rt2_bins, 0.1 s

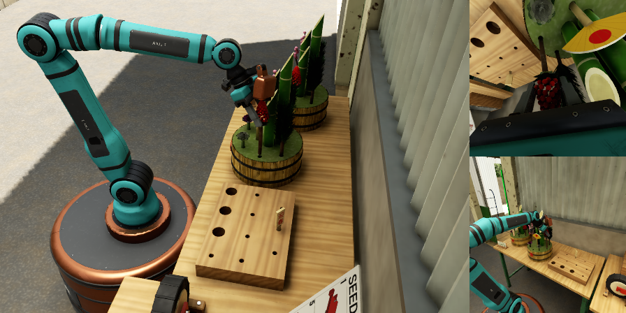R 541 -59 266, 49 -24 -84, 44 90 0, 47. Camera 525 -1152 971, -5 79 -62, 100 6 0

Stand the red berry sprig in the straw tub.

0 128 128 123 128 128 128 155
